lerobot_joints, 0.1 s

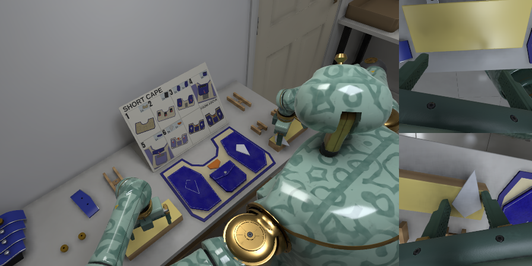R joints 89 66 -100 129 102 -93 70, 372 -272 852, 0 0 -100, -39 92 0, 49. L joints 99 81 -98 128 116 -101 62, 371 358 915, -1 0 -100, -27 -96 0, 110. Torso joints 285. Base. Camera -51 420 1746, 56 -38 -74, -63 -78 -8
{"right_j1.pos": 88.6, "right_j2.pos": 65.7, "right_j3.pos": -99.6, "right_j4.pos": 129.1, "right_j5.pos": 101.8, "right_j6.pos": -93.3, "right_j7.pos": 70.3, "right_grip.pos": 45, "left_j1.pos": 99.5, "left_j2.pos": 81.1, "left_j3.pos": -98.4, "left_j4.pos": 127.5, "left_j5.pos": 116.4, "left_j6.pos": -101.0, "left_j7.pos": 62.0, "left_grip.pos": 100, "t1.pos": 285.1, "forward.pos": 0.0, "left.pos": 0.0, "turn_left.pos": 0.0}

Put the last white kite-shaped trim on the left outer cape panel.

{"right_j1.pos": 88.6, "right_j2.pos": 65.8, "right_j3.pos": -99.6, "right_j4.pos": 129.1, "right_j5.pos": 101.8, "right_j6.pos": -93.3, "right_j7.pos": 70.3, "right_grip.pos": 36, "left_j1.pos": 99.5, "left_j2.pos": 81.1, "left_j3.pos": -98.4, "left_j4.pos": 127.6, "left_j5.pos": 116.4, "left_j6.pos": -101.0, "left_j7.pos": 62.1, "left_grip.pos": 100, "t1.pos": 285.1, "forward.pos": 0.0, "left.pos": 0.1, "turn_left.pos": 0.0}
